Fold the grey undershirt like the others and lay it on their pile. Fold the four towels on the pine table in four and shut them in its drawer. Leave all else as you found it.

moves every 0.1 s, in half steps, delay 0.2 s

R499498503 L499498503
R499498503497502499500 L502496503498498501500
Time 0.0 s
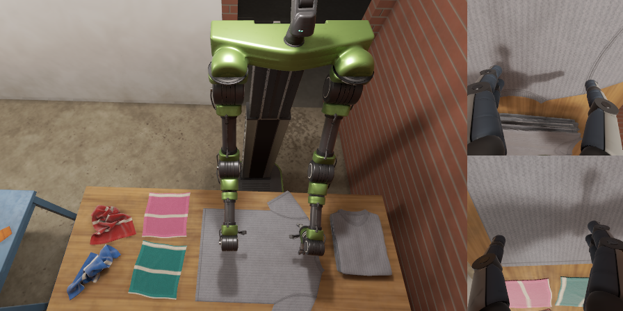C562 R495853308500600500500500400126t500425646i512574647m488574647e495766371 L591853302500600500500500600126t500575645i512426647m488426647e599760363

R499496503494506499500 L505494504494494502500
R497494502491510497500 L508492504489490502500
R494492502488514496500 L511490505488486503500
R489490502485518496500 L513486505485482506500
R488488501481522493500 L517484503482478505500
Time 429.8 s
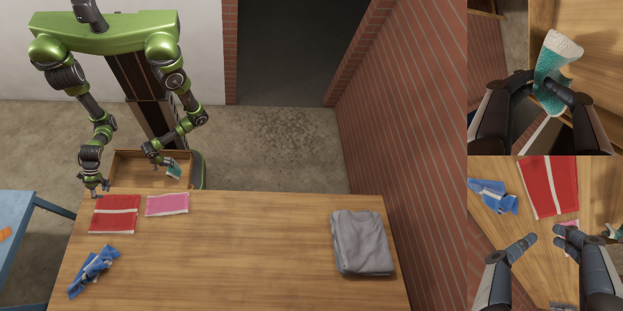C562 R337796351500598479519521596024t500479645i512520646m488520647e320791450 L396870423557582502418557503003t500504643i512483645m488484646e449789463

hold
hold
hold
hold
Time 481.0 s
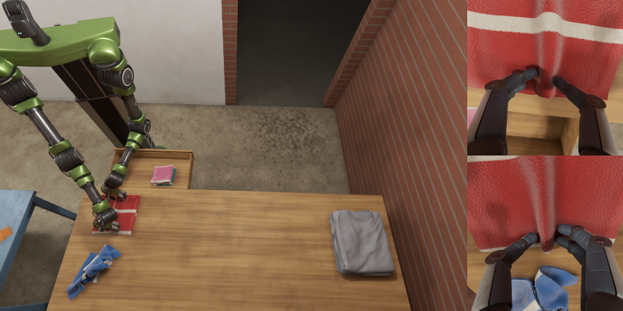C562 R321873321500600493600500501030t500479646i512527646m488525647e295778388 L320873367501598482400501499035t500522646i512479647m488461647e361809459

R495502503t500506500i500495500m500494500 Lt500495500i500507499
Rt500506500m500494500 L501504504t500495500i500507499
R498504504t500506499i500496500m500494499 Lt500495500i500507499
Rt500506499i500496500m500493499 L499506503t500495500i500507499
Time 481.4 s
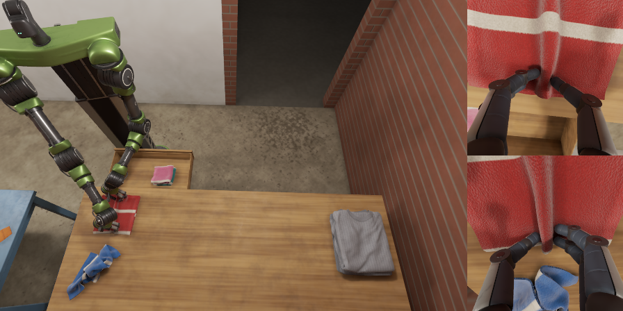C562 R321873321500600493600500501019t500485646i512523646m488520647e294779389 L320873367501598482400501499027t500517646i512483647m488461647e361809459

Rt500506499i500496500 L499506503t500494500i500508499m500499500
R495504503t500506500i500496501m500494500 Lt500494500i500503499
Rt500500499i500495500m500494499 Lt500493499
Rt500500499m500498499 Lt500495499
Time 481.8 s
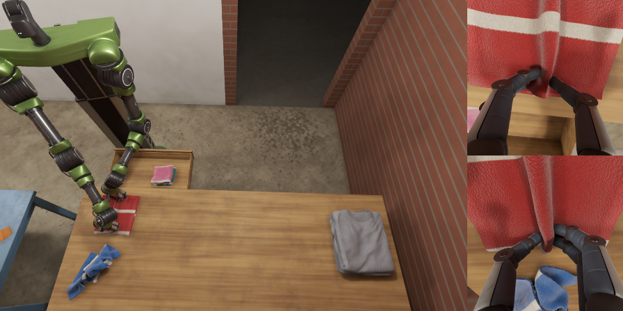C562 R321873321500600493600500501012t500489646i512520646m488517647e294779389 L320873367501598482400501499022t500513646i512485648m488462647e361809459

Ri500493499 Lt500488494i500514495m500509499
R495504503 Lt500480488i500522491m500518497
Rt500506497i500495498m500494498 Lt500475483i500527487m500523495
Rt500516492i500488495m500486495 Lt500477486i500526488
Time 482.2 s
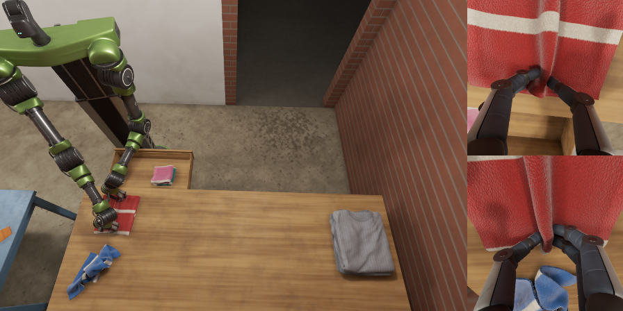C562 R321873321501600493600500501012t500488646i512519647m488516647e294779389 L320873367501598482400501499017t500508646i512485648m488463646e361809459

Rt500525486i500481492m500479491 Li500526488m500513497
Rt500525485i500480491m500478490 Li500527488
Ri500481493 L499506506
R497504502i500482493
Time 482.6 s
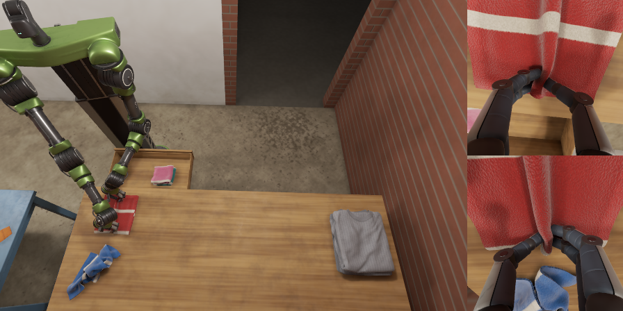C562 R321873321500600493600500501005t500492644i512515645m488514646e294779389 L321873367501598482400501499004t500503642i512486647m488477644e361809459

Rt500523487
hold
Rm500480491
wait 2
L499508503
